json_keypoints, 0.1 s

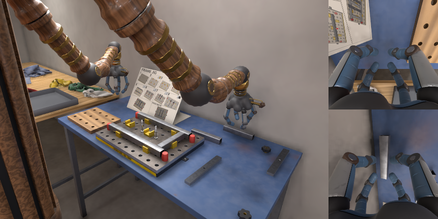R 891 -264 936, 29 -1 -96, -67 71 -21, 56, tips 0 -38 179, 37 0 179, 0 37 179, -38 0 178. L 680 512 981, 0 0 -100, -71 -71 0, 42, tips 0 31 179, 31 0 179, 0 -30 179, -31 0 179. Base. Camera -163 -663 1454, 69 61 -39, 67 -74 1
{"right": {"points": [856.2, -263.3, 1051.2, 916.3, -290.8, 944.2, 865.6, -237.1, 928.6], "thumb": [0.0, -37.8, 178.9], "index": [37.2, 0.1, 178.5], "middle": [0.0, 37.3, 178.5], "ring": [-37.7, -0.3, 178.4]}, "left": {"points": [679.8, 512.6, 1100.9, 658.1, 490.2, 980.9, 701.7, 533.8, 980.8], "thumb": [0.0, 30.9, 179.1], "index": [30.9, 0.1, 179.0], "middle": [-0.3, -30.3, 179.2], "ring": [-31.0, -0.2, 178.7]}, "base": [0.0, 0.0, 0.000]}

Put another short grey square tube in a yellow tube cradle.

{"right": {"points": [856.8, -263.0, 1044.2, 917.0, -290.5, 937.2, 866.2, -236.7, 921.5], "thumb": [0.0, -37.7, 178.5], "index": [37.5, 0.0, 178.7], "middle": [0.0, 37.5, 178.4], "ring": [-38.1, -0.3, 178.3]}, "left": {"points": [680.5, 512.2, 1093.6, 658.8, 489.9, 973.6, 702.7, 533.9, 973.6], "thumb": [0.0, 31.0, 179.1], "index": [31.0, 0.1, 179.0], "middle": [-0.3, -30.4, 179.2], "ring": [-31.1, -0.2, 178.7]}}
